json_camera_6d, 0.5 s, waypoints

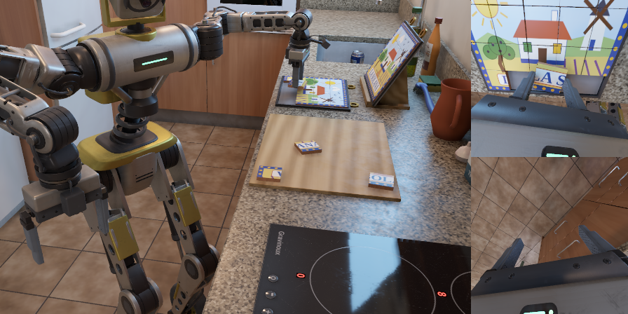R -281 143 817, -1 88 47, 72 -32 62, 110. L 216 -265 1643, 1 86 52, -35 48 -80, 55. Base. Camera 584, 1 -88 -47
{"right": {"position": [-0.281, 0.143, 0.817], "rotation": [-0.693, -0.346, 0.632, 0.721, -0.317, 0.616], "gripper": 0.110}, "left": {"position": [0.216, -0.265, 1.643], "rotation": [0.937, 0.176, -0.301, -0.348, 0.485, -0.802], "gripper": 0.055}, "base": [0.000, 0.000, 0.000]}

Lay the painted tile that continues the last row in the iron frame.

{"right": {"position": [-0.281, 0.143, 0.817], "rotation": [-0.693, -0.345, 0.633, 0.721, -0.317, 0.617], "gripper": 0.110}, "left": {"position": [0.196, -0.292, 1.713], "rotation": [0.986, 0.088, -0.143, -0.168, 0.521, -0.837], "gripper": 0.049}, "base": [0.000, 0.000, 0.000]}
